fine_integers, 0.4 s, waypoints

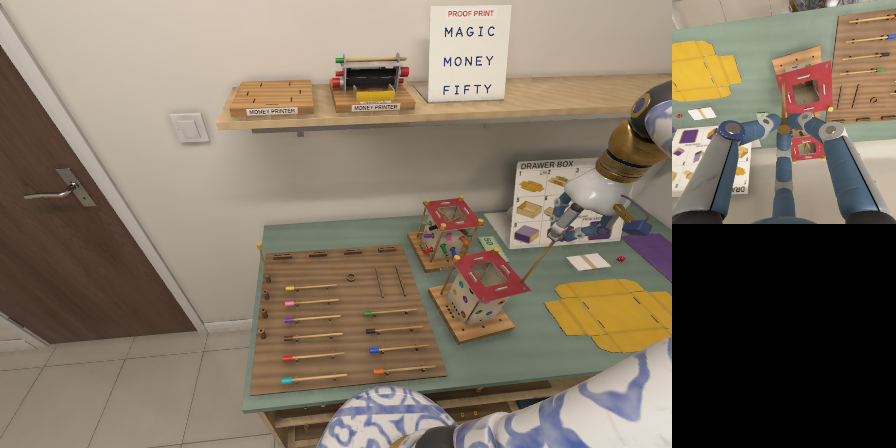R 412 -307 1162, 8 -1 -100, 53 84 4, 9, tips 0 -13 146, 10 6 147, -12 6 146. Base. Head -2 43. Camera 23 149 1562, 73 -2 -68, -3 -100 0
41249,-30686,116169,8542,29360,257,919,0,-1257,14611,1044,568,14684,-1166,647,14639,0,0,0,-286,7535

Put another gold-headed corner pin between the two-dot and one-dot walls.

40504,-31509,115598,8537,29358,248,0,0,-298,14111,-433,-155,13875,219,-159,13794,1,8,0,-299,7531
